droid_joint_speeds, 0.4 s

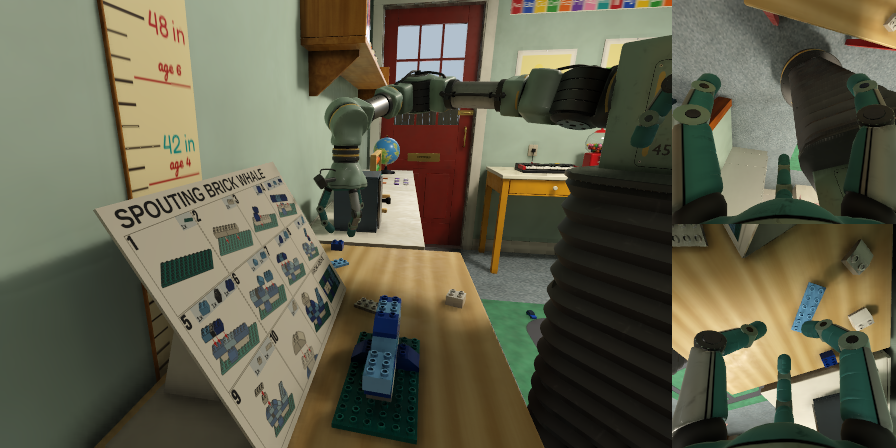R joints 109 72 -122 100 -112 88 -88, 439 -464 109, 1 2 -100, -5 -100 -2, 46, tips 0 -31 146, 27 16 147, -27 16 146. L joints 106 31 -71 124 -110 130 -33, 345 114 325, 0 0 -100, 10 -100 0, 142, tips 0 82 147, 71 -41 147, -71 -41 147. Torso joints 321. Base. Camera 806 230 334, -43 -86 -27, -90 44 0

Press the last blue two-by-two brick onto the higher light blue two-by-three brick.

[-0.17, 0.27, 0.03, -0.47, 0.02, -0.07, 0.25, 0.68, 0.000, 0.000, 0.000, 0.000, 0.000, 0.000, 0.000, 0.000, 0.000, 0.00, 0.00, 0.00, 0.00, 0.00, 0.00, 0.00, 0.00, 0.000, 0.000, 0.000, 0.000, 0.000, 0.000, 0.000, 0.000, 0.000, 0.000, 0.000, 0.000, 0.000]
